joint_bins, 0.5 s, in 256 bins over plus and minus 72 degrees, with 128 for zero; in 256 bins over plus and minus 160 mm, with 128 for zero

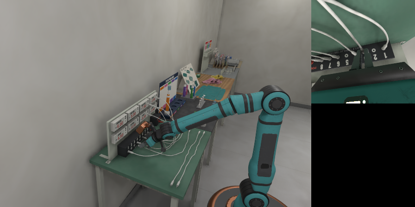R joints -1 0 122 -39 15 47, 754 -22 49, 71 -15 -69, 21 98 0, 9. Base. Camera 470 1011 795, 18 -90 -39, -97 -22 5

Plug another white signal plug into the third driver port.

128 129 128 126 128 131 0 128 128 128
